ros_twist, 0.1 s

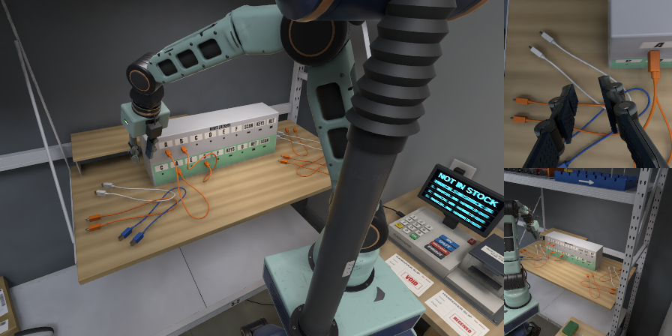R 447 407 171, 40 19 -90, 44 -90 0, 30. Camera -280 349 583, 78 -29 -56, -33 -94 4

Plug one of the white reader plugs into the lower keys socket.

twist: {linear: {x: 0.109, y: 0.179, z: -0.082}, angular: {x: 0.04, y: -0.10, z: 0.50}}
gripper: {position: 0.030}
